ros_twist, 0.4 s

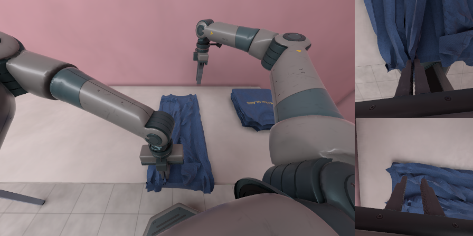R 698 -434 977, -1 0 -100, -91 42 1, 32. L 297 -59 855, -9 4 -100, -38 -92 -1, 5. Base. Head -24 46. Camera 129 -36 1344, 63 -28 -72, -41 -91 0

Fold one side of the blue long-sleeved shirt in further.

right_twist: {linear: {x: 0.000, y: 0.000, z: 0.000}, angular: {x: 0.00, y: 0.00, z: 0.00}}
right_gripper: {position: 0.032}
left_twist: {linear: {x: -0.016, y: 0.027, z: -0.025}, angular: {x: 0.00, y: 0.00, z: 0.00}}
left_gripper: {position: 0.000}
cmd_vel: {linear: {x: 0.000, y: 0.000}, angular: {z: 0.000}}
head: {pan: 0.00, tilt: 0.00}
